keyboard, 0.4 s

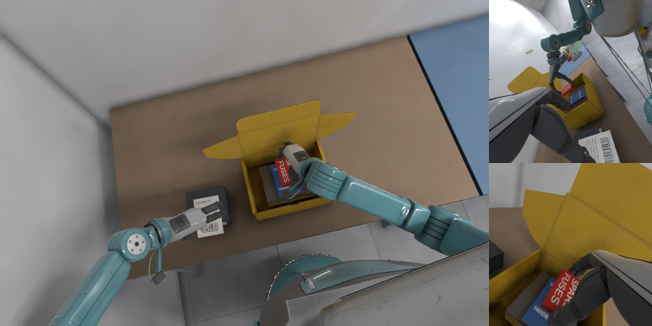R 22 946 302, -20 98 -5, -26 0 97, 75, tips 15 0 125, 21 90 126, 4 90 125. L -198 894 148, 10 98 16, -84 17 -51, 96, tips 15 12 123, 21 -106 124, 4 -106 125. Base. Camera 1096, -10 94 32, 99 10 0

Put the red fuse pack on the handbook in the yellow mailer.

R> f10 x15
